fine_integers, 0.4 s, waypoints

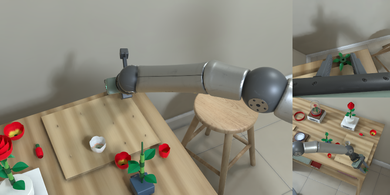R 442 -733 19, -8 -69 -72, -99 14 -3, 44. Base. Camera 764 122 849, -32 -64 -69, -90 44 1
44193,-73335,1881,16208,-19018,6892,4357,0,0,0

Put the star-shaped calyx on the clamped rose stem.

44180,-73251,3917,16251,-18992,6904,3931,1,1,0
